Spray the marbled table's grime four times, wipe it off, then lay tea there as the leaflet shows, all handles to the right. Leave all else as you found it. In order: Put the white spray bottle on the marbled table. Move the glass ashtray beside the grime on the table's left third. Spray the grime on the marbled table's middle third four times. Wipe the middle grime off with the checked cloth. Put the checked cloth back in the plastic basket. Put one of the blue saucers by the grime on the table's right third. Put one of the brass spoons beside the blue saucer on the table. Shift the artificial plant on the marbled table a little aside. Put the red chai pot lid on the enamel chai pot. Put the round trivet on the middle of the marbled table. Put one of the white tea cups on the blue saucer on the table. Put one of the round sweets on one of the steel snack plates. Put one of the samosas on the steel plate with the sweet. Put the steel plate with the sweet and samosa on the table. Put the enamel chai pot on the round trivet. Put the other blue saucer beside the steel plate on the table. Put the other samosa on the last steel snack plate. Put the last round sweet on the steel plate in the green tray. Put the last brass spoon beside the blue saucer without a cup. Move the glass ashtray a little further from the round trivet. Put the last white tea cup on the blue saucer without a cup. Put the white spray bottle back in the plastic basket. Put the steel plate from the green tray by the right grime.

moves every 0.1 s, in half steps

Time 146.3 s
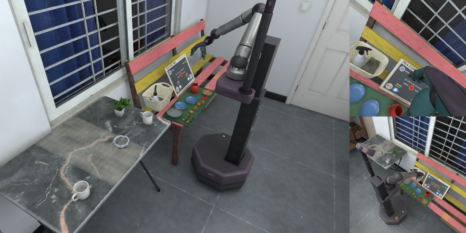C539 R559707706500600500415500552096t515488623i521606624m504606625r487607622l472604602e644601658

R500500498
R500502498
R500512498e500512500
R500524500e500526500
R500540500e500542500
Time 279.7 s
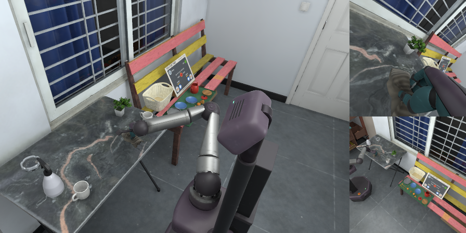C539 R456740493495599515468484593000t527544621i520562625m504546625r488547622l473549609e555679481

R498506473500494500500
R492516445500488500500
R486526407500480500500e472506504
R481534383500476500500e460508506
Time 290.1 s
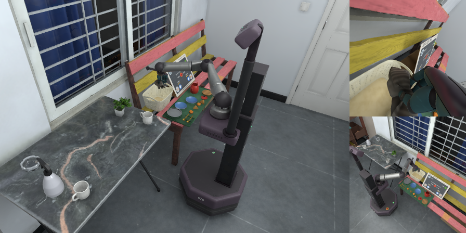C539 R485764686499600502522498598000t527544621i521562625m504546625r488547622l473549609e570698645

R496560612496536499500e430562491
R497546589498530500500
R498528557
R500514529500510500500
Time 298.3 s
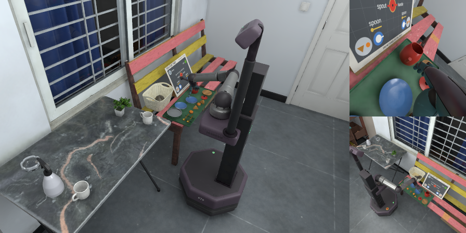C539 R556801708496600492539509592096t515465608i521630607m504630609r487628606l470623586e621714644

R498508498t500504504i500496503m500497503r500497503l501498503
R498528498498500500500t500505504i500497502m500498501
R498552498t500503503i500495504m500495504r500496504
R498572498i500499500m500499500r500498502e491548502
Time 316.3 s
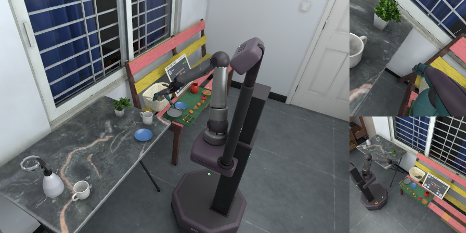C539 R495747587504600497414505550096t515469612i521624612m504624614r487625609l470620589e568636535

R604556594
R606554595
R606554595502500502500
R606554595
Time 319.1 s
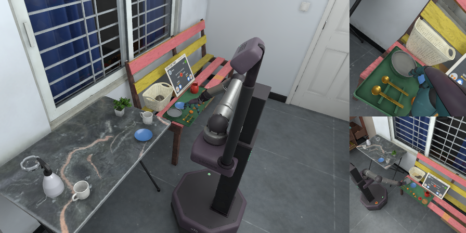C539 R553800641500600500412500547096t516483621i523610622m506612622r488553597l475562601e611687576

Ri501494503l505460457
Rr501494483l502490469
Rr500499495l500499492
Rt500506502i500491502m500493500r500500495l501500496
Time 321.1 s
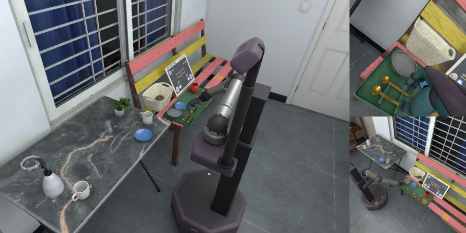C539 R553800641500600500412500547016t516532623i523562625m506564625r490540565l479539559e611687576

Rt500505499i500498499m500497499r500500499l500500499
R500502498t500498500i500501500m501500500r500500501l500500501
R499524496t500504499i500498500m500498499r500500499l500500499
R497548495t500497501i500502501m500502501r500500501l500500501
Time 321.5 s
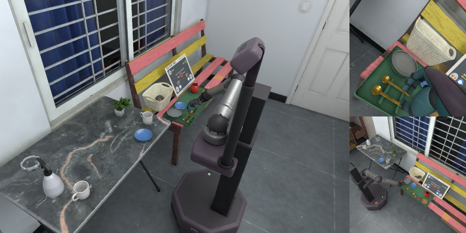C539 R553801641500600500412500547014t516533623i523562625m507562624r490540565l478539559e611687576

R495572493
R495582495500498500500
R497576495
R498560498
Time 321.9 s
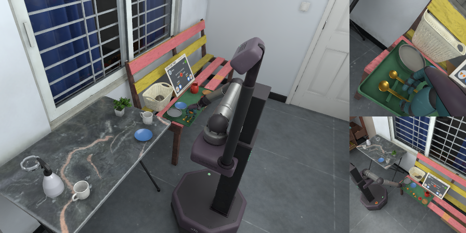C539 R553814640500600500411500546019t515530624i523564625m506564625r490540566l478539560e612697579

R500536498
hold
hold
hold
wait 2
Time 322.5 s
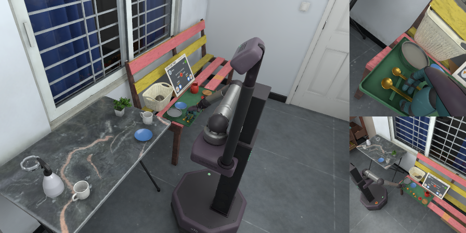C539 R553817640500600500411500546019t515530624i523564625m506564625r490540566l478539560e612701580

hold
R498498498
hold
hold
R498498498
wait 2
Rt500504500i500496500m500495500
hold
Ri500495500m500495500
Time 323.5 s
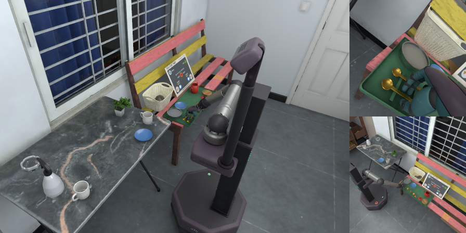C539 R553817640500600500411500546013t515532624i523561625m506561625r490540566l478539560e612701580

Rt500503500i500495500m500495500
Rt500503500i500495500m500495500
Ri500495500m500495500
Ri500495500m500494500
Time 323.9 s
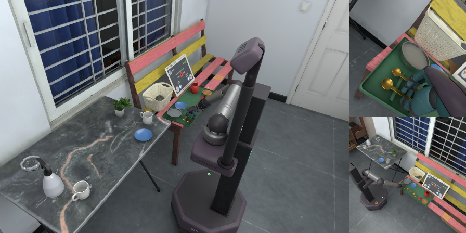C539 R553817640500600500411500546006t515535624i524556626m506556626r490540566l478539560e612701580

Ri500499499m500499499
Rt500507498i499498498m500498498r500500499l501500499
Rt501512496i499497498m500497497r500500497l501500497
R500492498t501512496i499496498m499495497
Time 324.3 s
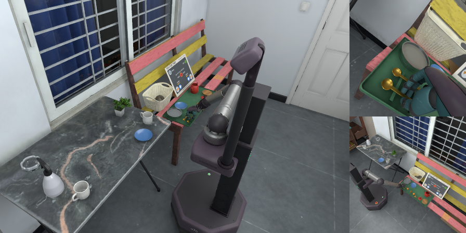C539 R553817640500600500411500546005t515535624i523555625m506555625r490540566l479539559e612701580

R500478498i499495499r500500497
R500450500i499494498r500500497l501501497
R500418500m500495498
R498386498500500498500r500500497
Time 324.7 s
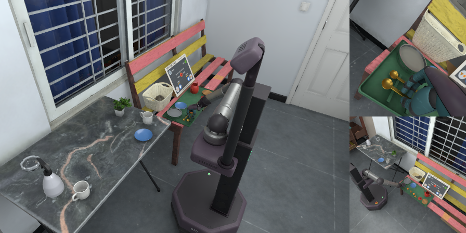C539 R553813640500600500411500546004t516536624i524555625m506555625r490540562l479540555e612696579

R500366498r500500497l500500498
R498354498502500498500
R500350498r500501497l500500498
R497346495
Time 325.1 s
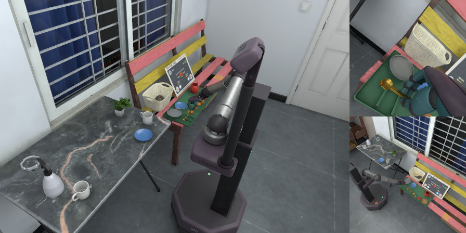C539 R552789640500600501411500546004t516536624i524555625m506555625r490540558l479540553e610678573

R493346492502500498500
R483350484r499501499l500501499
R469354473
R452366459e450404430
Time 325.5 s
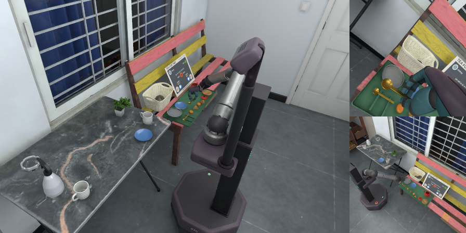C539 R551766638501600502411500546003t516536624i524555625m506555625r490541557l479541552e606662563

R434378445502500498500r500501499l500501499e444408426
R418396433
R406414422502500498500
R396432414
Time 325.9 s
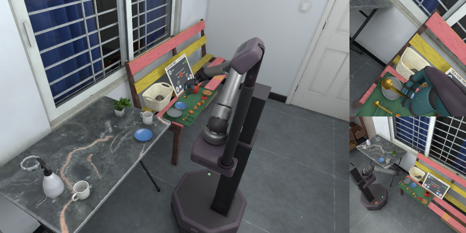C539 R541750631502600503411500546003t516536624i524555625m506555625r490542556l478542551e597648552

R389448408
R386460405
R384470405502500500500
R384476403
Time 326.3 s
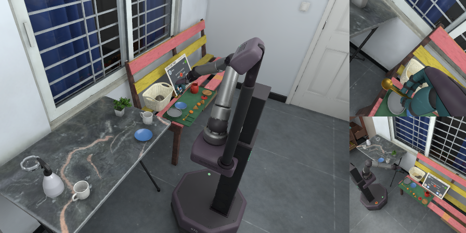C539 R523741617502600504411500546003t516536624i524555625m506555625r490542556l478542551e587640542

R384480403502500498500
R384482401
R385480399
R387480398502500500500
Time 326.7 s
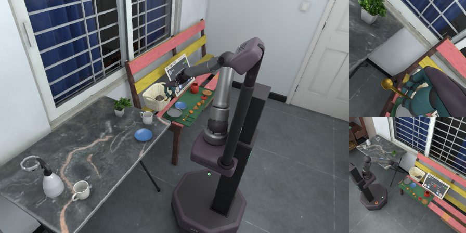C539 R503738600503600505411501546003t516536624i524555625m506555625r490542556l478542551e576636534

R390480396
R392480393502500500500
R395480389502500500500
R398480386
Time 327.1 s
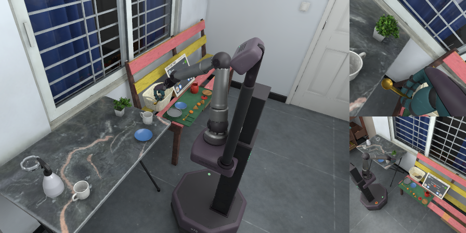C539 R485736584504600506411501546003t516536624i524555625m506555625r490542556l478542551e566633525

R400478384502500500500
R405478381502500500500
R410478378
R413482374502500500500
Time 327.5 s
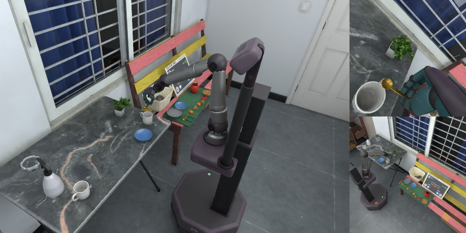C539 R470732565504600507411500546003t516536624i524555625m506555625r490542556l478542551e560632518

R418484371502500498500
R420494370
R422504370502500500500
R426530377502500500500
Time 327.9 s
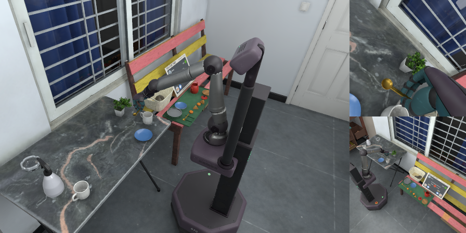C539 R457731545505600508411501546003t516536624i524555625m506555625r490542556l478542551e553633512

R436558392504500501500
R451580416
R469586446502500500500e426528482
R486570470
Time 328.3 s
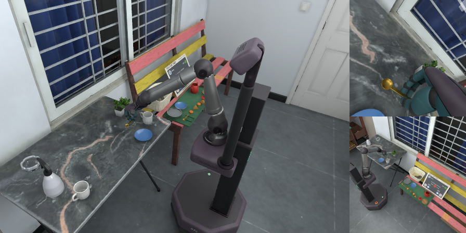C539 R447742531505599510411500546003t516536624i524555625m506555625r490542556l478542551e541637508

R496544489
hold
hold
hold
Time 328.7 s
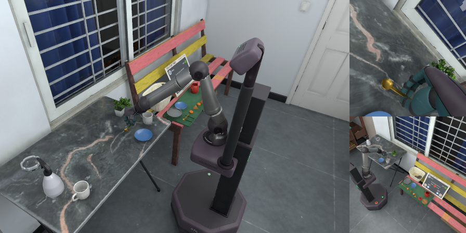C539 R447748529505599510411500546003t516536624i524555625m506555625r490542556l478542551e537638507

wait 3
R504498501
hold
R503498503
R503498503
hold
hold
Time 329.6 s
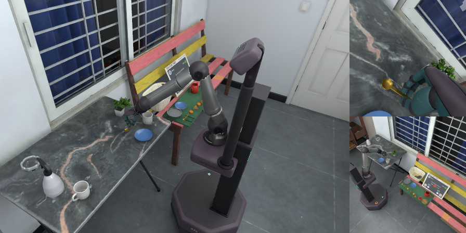C539 R447748530505599510411500546003t516536624i524555625m506555625r490542556l478542551e537638507

hold
R505516503500500498500
R507532504
R509544506
R507544504
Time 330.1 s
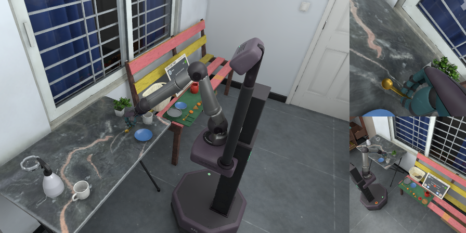C539 R448751530506599510411500546003t516536624i524555625m506555625r490542556l478542551e535639507

R505540503
R502530500
R502520500
hold
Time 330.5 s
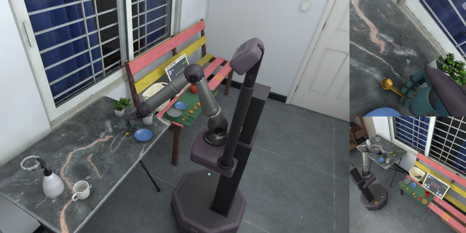C539 R448757530506599510411501546003t516536624i524555625m506555625r490542556l478542551e531641505

hold
hold
hold
Rt500505499i499497499m500498499
Rt501500500i500499500m500499500
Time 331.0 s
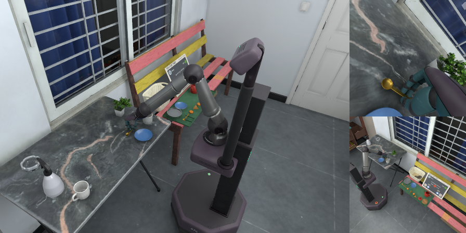C539 R448758530506599510411500546004t516536624i524555625m506555625r490542556l478542551e531641504

Rt500498500i500502500m500502500
Rt500496500i500505500m500505500
Rt500495500i500508500m500508500r500499502l500499501
Rt500495500i500509500r500497503l501498505
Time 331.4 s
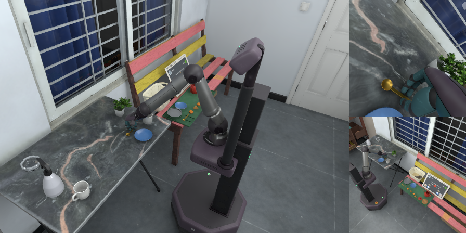C539 R448758530506599510411501546010t515533624i523557625m506558625r490542556l478542551e531641504

Rt500499500i500508500r500499506l500499504
Ri500506501r500499504l501498504
R502486502r500500503l500499504
R502460502r500500502l501499504
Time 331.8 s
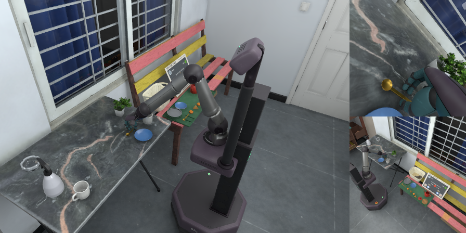C539 R448758530506599510411501546019t515530624i523565625m506563625r490540561l478539556e531641505

R503426503493498503500i501500500r500500502
R503394503484498509500i500497500r500500502
R505372507475498513500r500500502l500500501
R503362513466496515500r500500502
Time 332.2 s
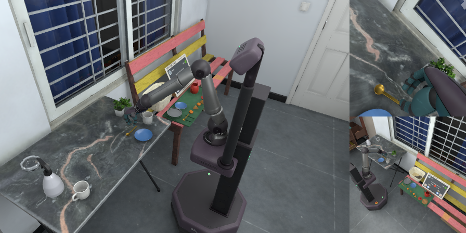C539 R448744530503600504411501546018t515531624i524564626m506563626r490540564l479539559e542637511

R500366527462496516500r500500502
R493378550457494517500i500499500
R486396575455494519500
R478414600455494521500
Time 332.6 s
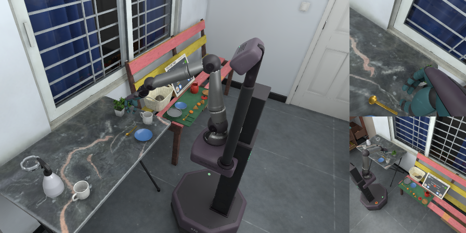C539 R447727534496599485410502544017t515531624i523563626m506563626r490540566l479539559e554634521

R472432619455494521500
R469448632455496521500e506550641
R467460640456496521500
R468472645456496521500
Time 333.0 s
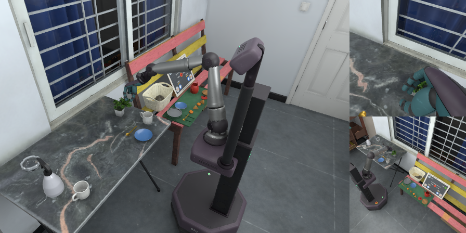C539 R441715554486590459409504540017t515531624i523563626m506563626r490540566l479539559e555641541

R468484645458496522500
R469500641456496521500
R471516633455496521500
R474534621455496521500
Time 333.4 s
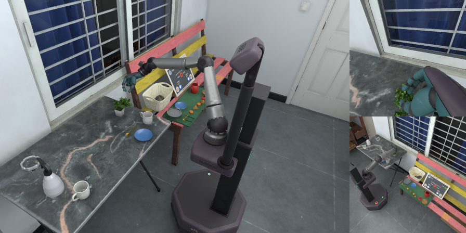C539 R436714575478576439407503537017t515531624i523563626m506563626r490540566l479539559e552656562

R477556606455496519500
R480576590455496519500
R485596570455496519500
R490614553455496521500
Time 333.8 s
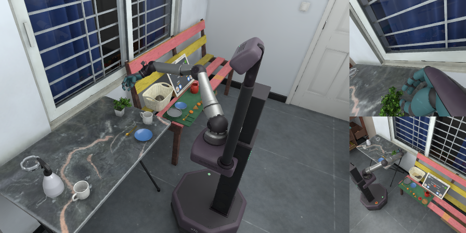C539 R432723590473556422406502534017t515531624i523563626m506563626r490540566l479539559e547679577

R494616536459498518500
R497606522466498515500
R500578510477500511500
R502546502
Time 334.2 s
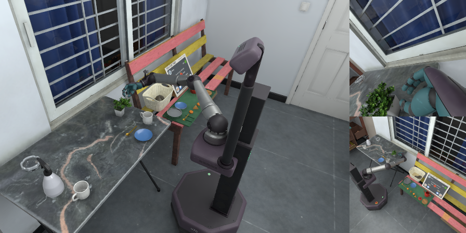C539 R431739595470537412405500533017t515531624i523563626m506563626r490540566l479539559e543700583

hold
hold
hold
R500500498
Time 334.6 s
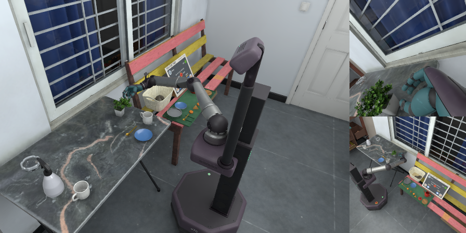C539 R431742595469535412406500533017t515531624i523563626m506563626r490540566l479539559e543702584

hold
hold
hold
R499498496
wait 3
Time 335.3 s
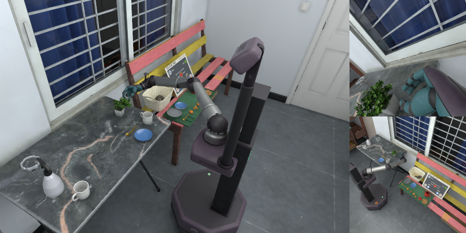C539 R430742594469535412406500533017t515531624i523563626m506563626r490540566l479539559e543702584

hold
Rt500488500i500512500m500512500
Rt500476500i500522500m500521500
Rt500469500i500528500m500527500
Ri500523500m500522500
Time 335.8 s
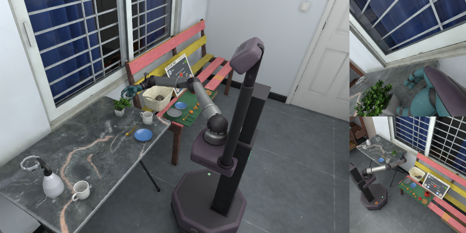C539 R430742594469535412406500533047t515516625i524578626m507578626r490540566l479539559e543702584

Ri500513499
hold
hold
hold
